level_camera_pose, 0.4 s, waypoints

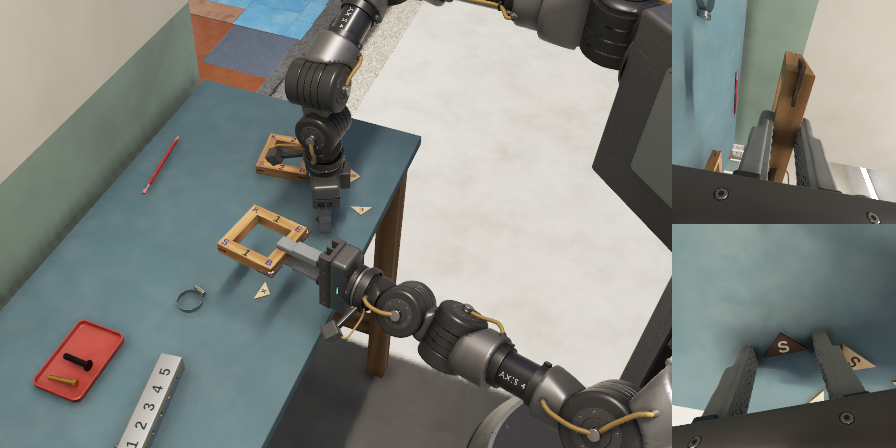R -14 1002 972, 0 100 0, -9 0 100, 50. L -69 889 784, -85 0 52, 0 -100 0, 19. Camera 1014, 1 73 69, 100 -1 0
R496750493500600500491500600050 L483722446415500552500400500019

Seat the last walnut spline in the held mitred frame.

R497751493500600500491500600029 L483722446415500552500400500000
